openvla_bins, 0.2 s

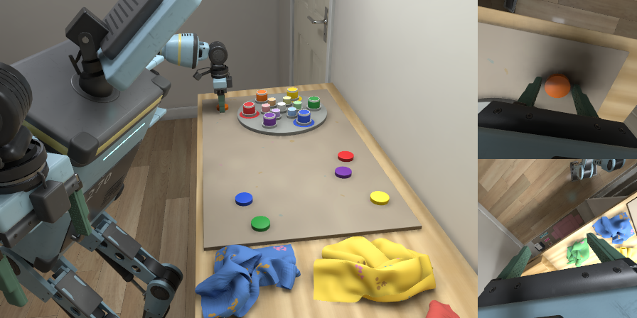R -232 123 508, 6 85 53, 32 -52 79, 110. L -64 -208 1587, 6 85 53, -3 -53 85, 60. Base. Camera 1484, -6 -85 -53

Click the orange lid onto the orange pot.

128 128 128 128 128 128 255 128 128 128 128 128 128 52 128 128 128
